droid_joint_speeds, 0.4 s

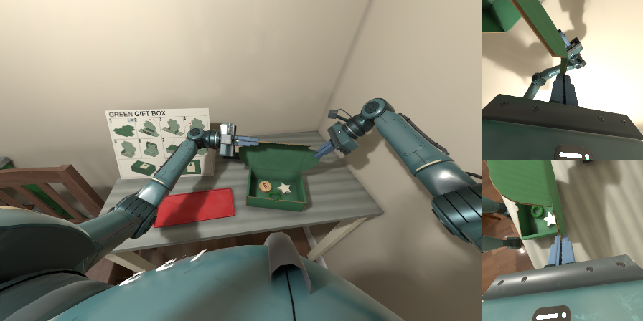R joints 66 26 -51 52 86 -91 -76, 598 -173 957, -5 51 -86, 100 9 0, 2. L joints 35 18 -19 71 114 -74 53, 547 59 1017, 9 -100 2, 67 7 74, 2. Torso joints 436. Base. Head 12 45. Camera 109 17 1366, 69 15 -71, 21 -98 0

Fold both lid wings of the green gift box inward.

[0.00, 0.00, 0.00, 0.00, 0.00, 0.00, 0.00, 1.00, -0.07, -0.05, 0.08, 0.01, -0.07, -0.05, -0.74, 1.00, 0.000, 0.000, 0.000, 0.000, 0.00, 0.00]
